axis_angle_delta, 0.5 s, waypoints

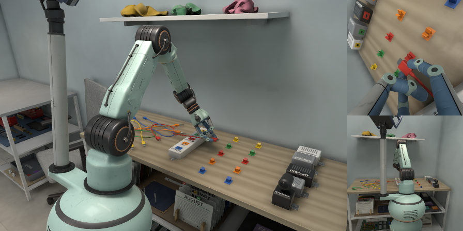R 458 -110 82, 4 -65 -76, -4 76 -65, 25, tips 0 29 102, 15 4 147, -16 3 149. Base. Camera -478 -604 622, 73 57 -37, 60 -80 -3

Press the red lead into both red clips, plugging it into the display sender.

position: 0.2 -2.9 -1.4; rotation: -0.69 -0.71 0.14 0.4; gripper: 1.0; thumb: 0.0 -0.1 -0.2; index: -1.6 -0.2 -0.7; middle: 1.6 -0.1 -0.7
base: 0.0 0.0 0.0
